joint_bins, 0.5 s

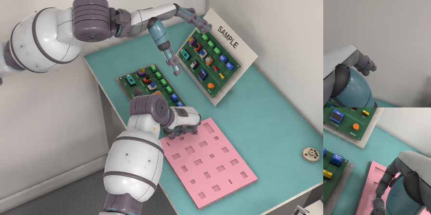R joints 31 28 -26 92 5 -78 57, 738 -302 851, 4 2 -100, 85 -52 3, 0, tips 24 44 133, 28 71 135, 9 56 79. L joints 62 -1 -50 97 15 -70 83, 709 -326 1266, 21 -72 -66, -97 -10 -21, 119, tips 21 14 152, 30 -130 154, 6 -130 154. Torso joints 568. Base. Camera 35 -747 1988, 51 38 -77, 60 -80 0

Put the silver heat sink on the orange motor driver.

150 105 115 110 116 118 132 0 128 128 128 128 128 128 128 128 128 128 128 128 128 128 128 128 255 128 128 128 128 128 128 128 128 128 128 128 128 128
